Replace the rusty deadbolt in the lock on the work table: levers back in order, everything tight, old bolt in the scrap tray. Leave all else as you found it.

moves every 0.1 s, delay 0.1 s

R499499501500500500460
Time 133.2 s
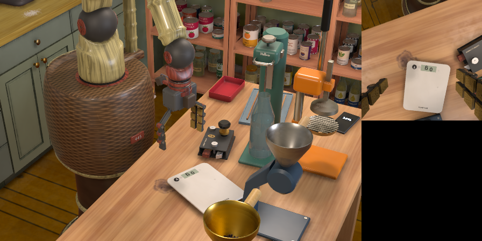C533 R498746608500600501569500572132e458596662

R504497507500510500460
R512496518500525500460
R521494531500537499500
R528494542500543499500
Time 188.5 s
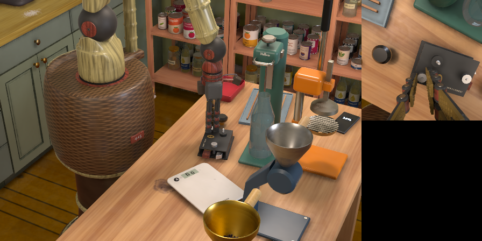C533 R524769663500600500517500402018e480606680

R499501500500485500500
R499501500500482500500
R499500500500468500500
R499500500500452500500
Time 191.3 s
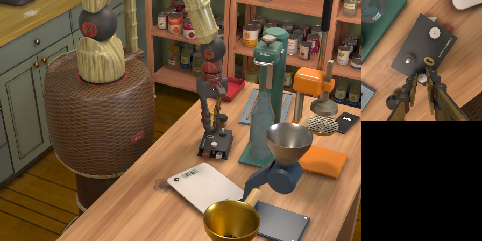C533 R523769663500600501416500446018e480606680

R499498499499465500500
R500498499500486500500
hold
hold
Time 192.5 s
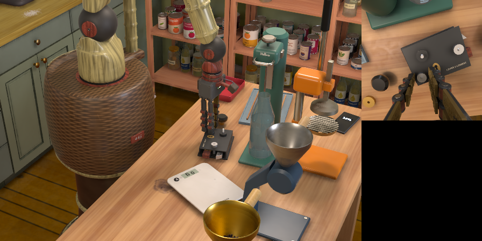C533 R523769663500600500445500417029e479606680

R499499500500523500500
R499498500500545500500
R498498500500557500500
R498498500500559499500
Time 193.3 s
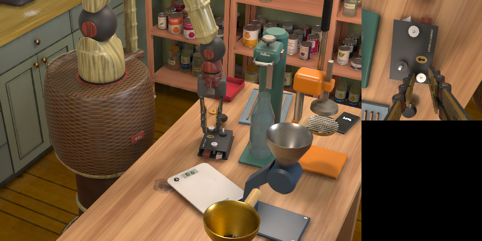C533 R523769663500600500403500525029e480606680

R499498500500559499500
R499498500500559500500
R498499500500559500500
R499499500500560500500
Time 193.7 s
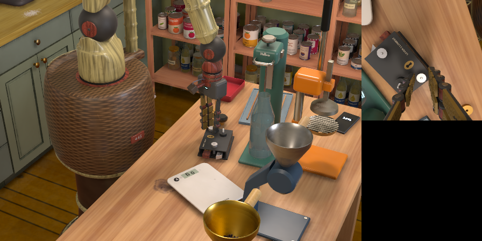C533 R523769663500600500454500589029e479606680

R499498500500560499500
R499498500501559499500
R498498500501559499500
R498499500501559500500
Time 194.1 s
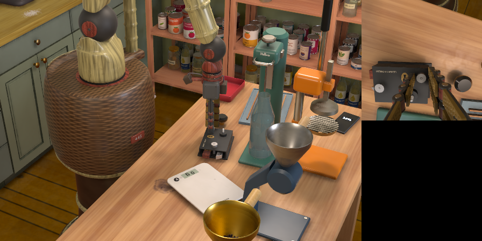C533 R523769663500600500535500594029e479606680

R499498500500560500500
R499498500500560500500
R499498500500559500500
R498499500501559500500
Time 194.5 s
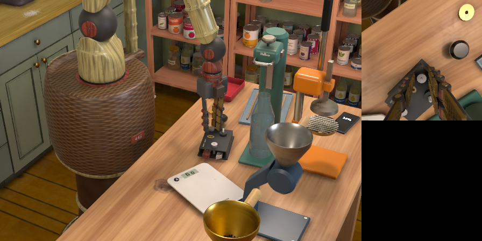C533 R523769663500600500593500536029e479606680

R498499500500559499500
R498499500500560499500
R499498500500560500500
R499498500501559500500
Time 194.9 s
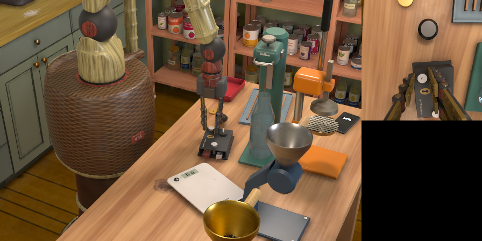C533 R523769663500600500589500455029e479606680

R499498500500559499500
R498499500500560499500
R499498500500560500500
R499498500501555500500
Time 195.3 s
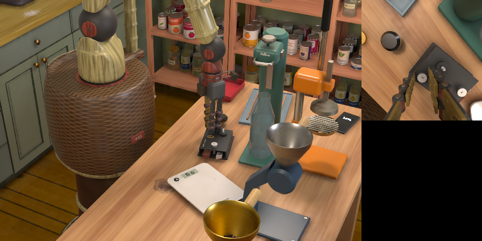C533 R523769663500600500526500403029e479606680

R499498500500536500500
R498499500
hold
R499499500500500499482
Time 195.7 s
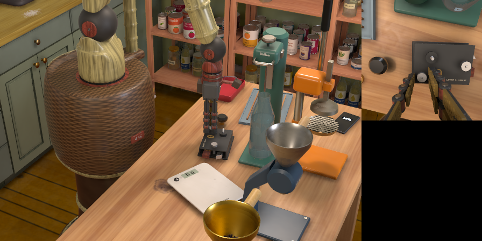C533 R523769663499600500484500401029e479606680

hold
hold
hold
hold
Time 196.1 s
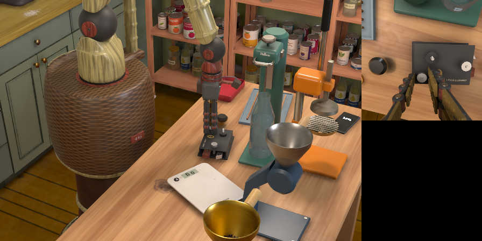C533 R523769662500600500484500401023e479606680

hold
hold
hold
R498498500500496500500
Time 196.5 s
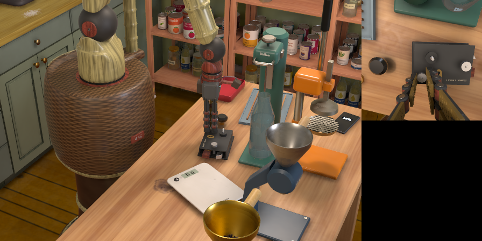C533 R523769663500600500484500401018e479606680

R498498500500477500504
R498498500500455500500
R499498500499443500500
R499498500499441500500
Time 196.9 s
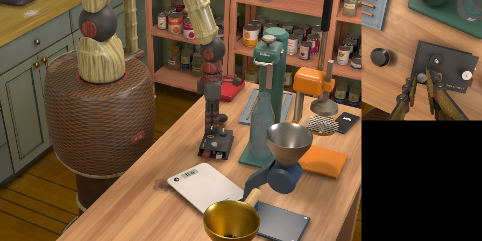C533 R523769662500600500525500403018e479606680

R499498500499441500500
R498498500500441501500
R498498501500440501500
R498498501500440500500
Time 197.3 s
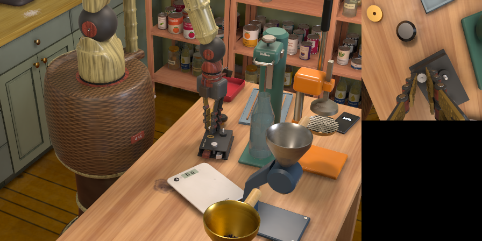C533 R523769662500600500588500453018e479606680

R498498500500440500500
R499498500500441500500
R499498500500441500500
R499498500499441500500
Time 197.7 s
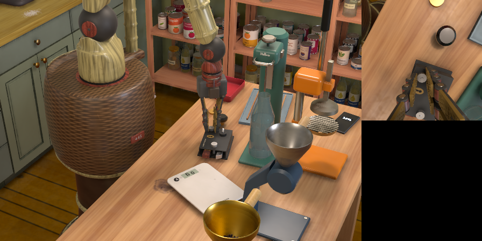C533 R523769662500600500590500544018e479606680

R498498500499440500500
R498498500499440501500
R498498500500440501500
R499498500500441501500
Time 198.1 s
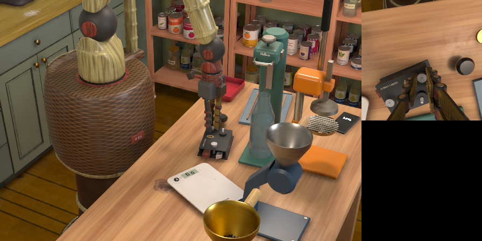C533 R523769663500600500537500593018e479606680

R499498500500441500500
R499498500499440500500
R499498500499440500500
R499498500499441500500
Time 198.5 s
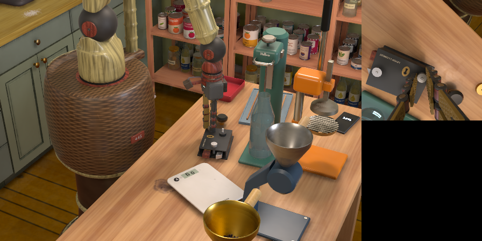C533 R523769663500600500456500590018e479606680

R498498500500441500500
R498498499500440500500
R499497499500440500500
R499497500499441500500
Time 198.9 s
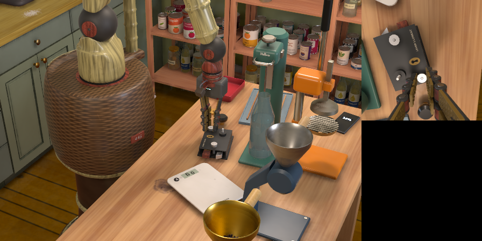C533 R523769663500600500404500527018e479606680

R499496500499441500500
R499496500500440500500
R499495500500440500500
R499495499500444500500
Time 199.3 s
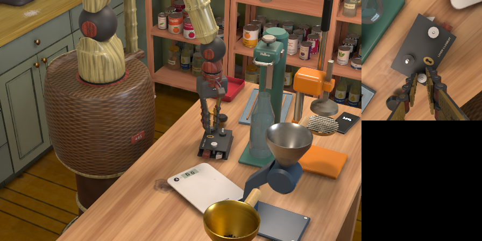C533 R523769663499600500415500447018e479606680

R499495500500464499500
hold
hold
R499496500500500500500
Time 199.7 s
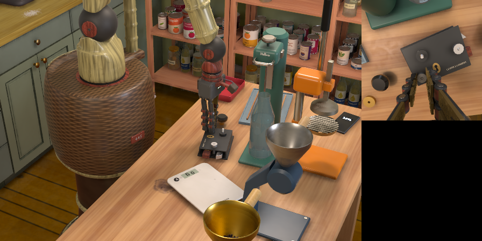C533 R523769663500600500444500417018e479606680

R499498500
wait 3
R499498500
hold
hold
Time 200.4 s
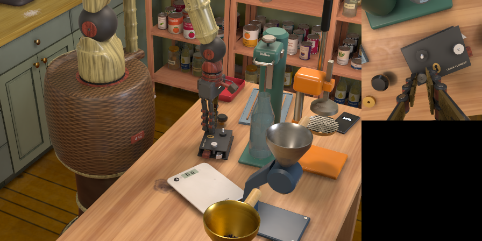C533 R523769663500600500445500417018e479606680

hold
R499498500500500500511
hold
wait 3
R498499500
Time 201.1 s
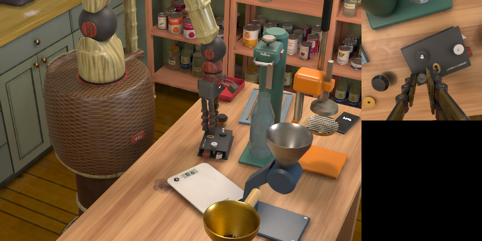C533 R524769663500600500445500417027e480606680

hold
R498498500500514500500
R498496500500537500500
R498496500500553499500
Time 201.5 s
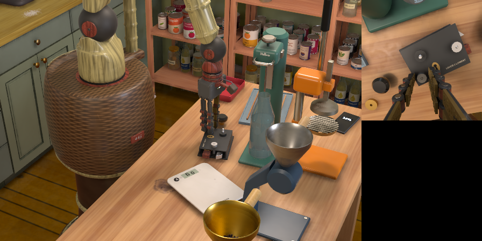C533 R523769662499600500427500431029e479606680

R498497500500559499500
R499498500500559500500
R499498500500560500500
R499499500500560500500
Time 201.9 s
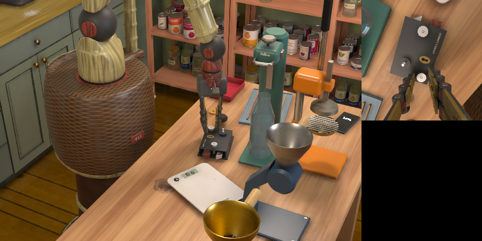C533 R523768662500600500400500507029e479606680

R498499500501559500500
R499499500501559499500
R499499500500559499500
R498499500500560500500
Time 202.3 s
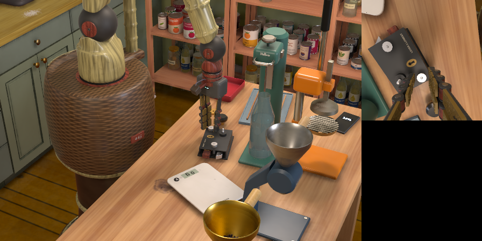C533 R523769662500600500438500579029e479606680

R498498500500560500500
R499498500501559500500
R499499500501559500500
R499499500500559500500
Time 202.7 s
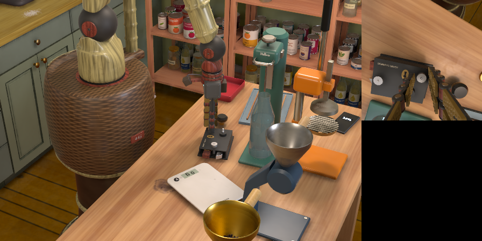C533 R523769663500600500517500598029e479606680

R499499500500560500500
R499498500500560499500
R498499500500559499500
R498499500500559499500
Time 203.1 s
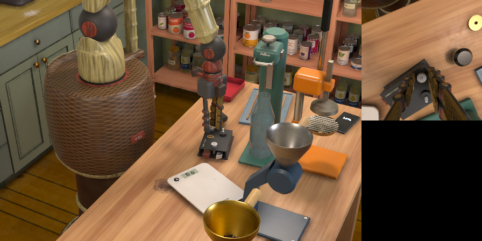C533 R523769662500600500585500553029e479606680

R498499500501559500500
R499498500501560500500
R499498500500560500500
R499499500500559500500
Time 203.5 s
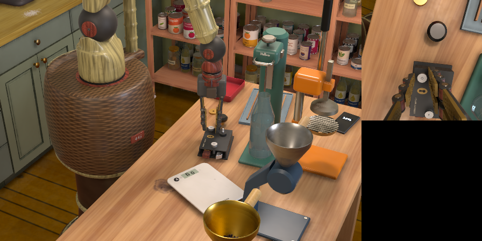C533 R523769662500600500596500472029e479606680

R499499500500559499500
R499499500500559499500
R498498500500560499500
R498498500500560500500
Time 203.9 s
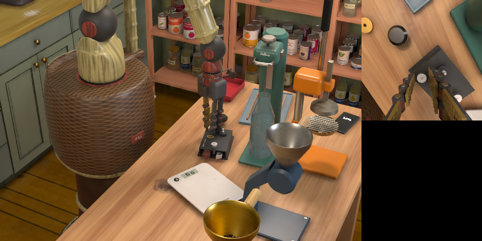C533 R523769662500600500544500410029e479606680

R499499500501559500500
R499499500500544500500
R499499500500522499500
R499498500500506499500
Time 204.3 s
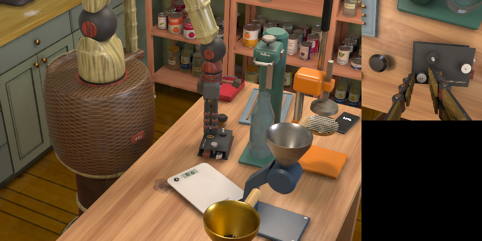C533 R523769662500600500485500401029e479606680

R499498500500501500482
hold
hold
hold
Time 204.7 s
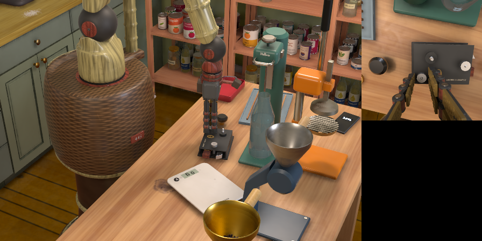C533 R523769662500600500483500401024e479606680

hold
hold
hold
hold
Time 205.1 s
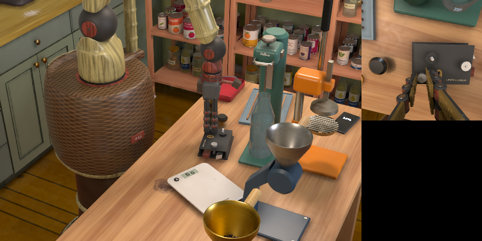C533 R523769662500600500484500401018e479606680

R498498500500499500504
R498498500500485500500
R498498500500463500500
R498498500500447500500
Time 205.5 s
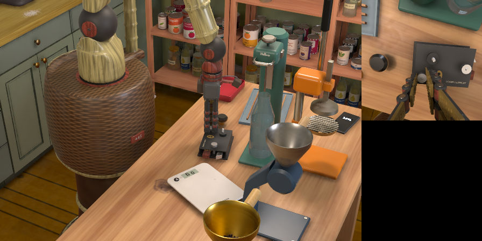C533 R523769662500600500507500400018e479606680

R498498500500442500500
R498498500500441500500
R499498500500440500500
R499498500499440500500
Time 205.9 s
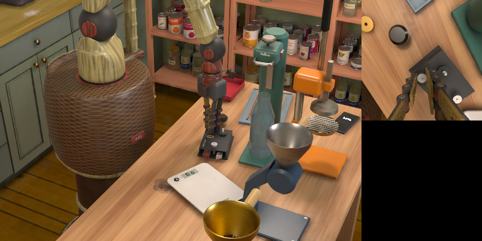C533 R523769662500600500578500437018e479606680

R499498500499440500500
R499498500500441500500
R499498500500441500500
R499498500500441500500
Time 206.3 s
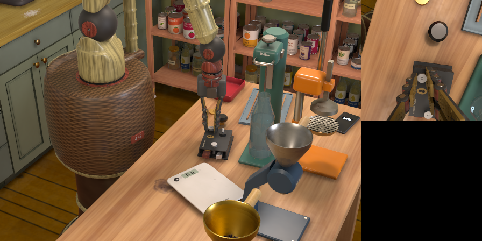C533 R523769662500600500599500516018e479606680

R499498500500440500500
R499498500500440500500
R499498501499440500500
R499498501499441500500
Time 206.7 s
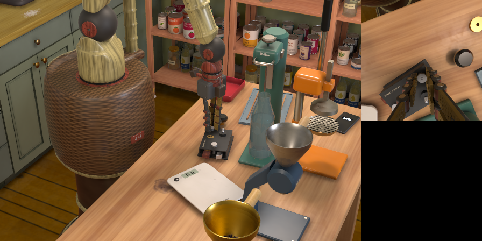C533 R523769662500600500554500584018e479606680

R498498501499441500500
R498498500500441501500
R498498500499440501500
R498498500499440500500
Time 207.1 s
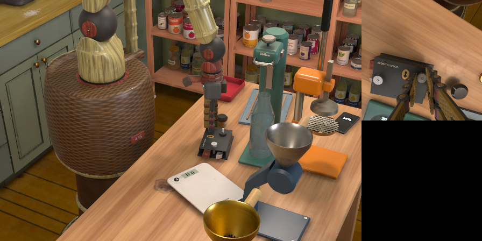C533 R523769662500600500474500597018e479606680

R498498500500440500500
R498498500500441500500
R499498500499441500500
R499498500499440500500
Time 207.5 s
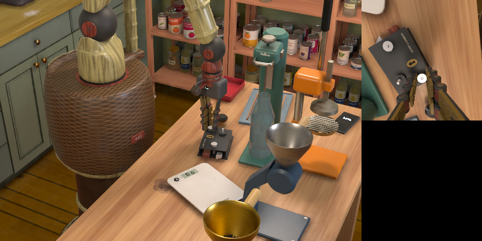C533 R523769663500600500411500545018e479606680

R499497500499440500500
R499497499500441500500
R498497500500441500500
R499497500500441500500
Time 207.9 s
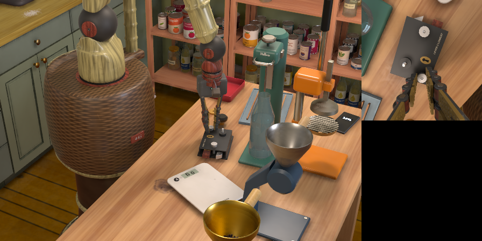C533 R523768663500600500407500464018e479606680

R499497500499440500500
R499497499499455500500
R498498499500478500500
R499498499500494500500
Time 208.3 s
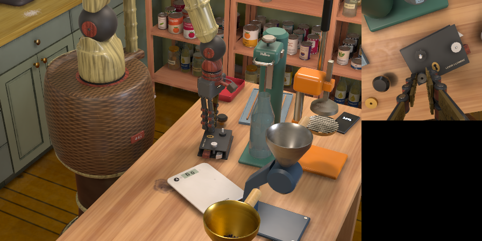C533 R523768663500600500444500417018e479605680

hold
hold
R499498500
R499494500
R499489500
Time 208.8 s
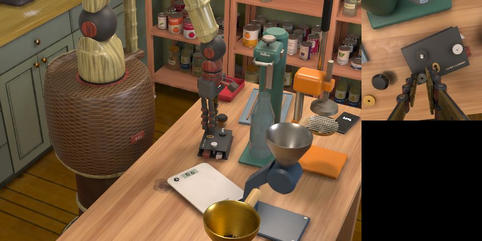C533 R523768662499600500445500416018e478605680

R498485500
R498484501500502499500
R496484506500510500500
R494484513500520500500
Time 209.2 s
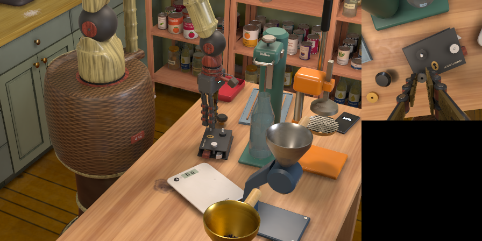C533 R523762663500600500441500420018e474602682

R491488520500530500500
R488492524501536500500
R488496526501541500500
R488497526501544500500
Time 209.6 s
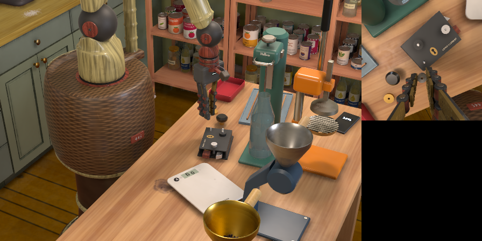C533 R520759671500600500414500449018e469598688

R488498527501546500500
R487499527501548499500
R487500527501551500500
R488502526501553500500
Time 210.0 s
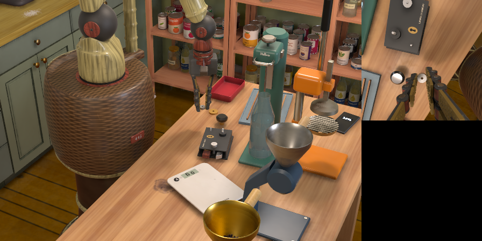C533 R515759682500600499401500513018e466597693

R489505525501553500500
R490509523501553499500
R491513518501552499500
R492516514502551500500
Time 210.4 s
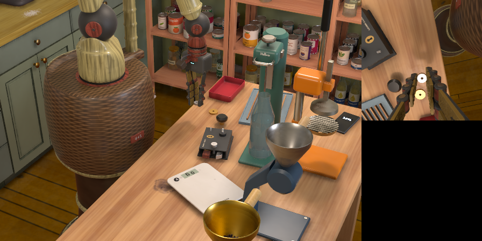C533 R511762692500600499436501577018e467598696

R495517510502549500500
R497517507501546500500
R498516504500543499500
R497515502500540499500
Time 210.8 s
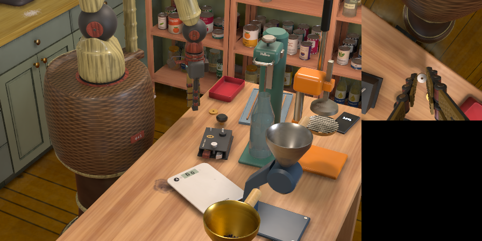C533 R510769696499600500497500600018e474603697

R497513501500536500500
R498513500500530500500
R499512500500518500500
R499511500
